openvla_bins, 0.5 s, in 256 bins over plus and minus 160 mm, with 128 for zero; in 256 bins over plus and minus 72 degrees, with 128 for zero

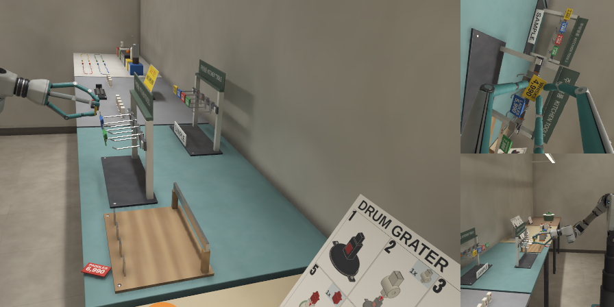R -450 -160 1273, 86 19 46, 41 -81 -42, 32, tips 0 -28 199, 15 13 197, -14 13 197. Base. Camera 589, 9 -93 -37

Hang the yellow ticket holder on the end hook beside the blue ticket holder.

133 135 134 129 129 125 25 128 128 128 128 128 128 128 128 128 128 128 128
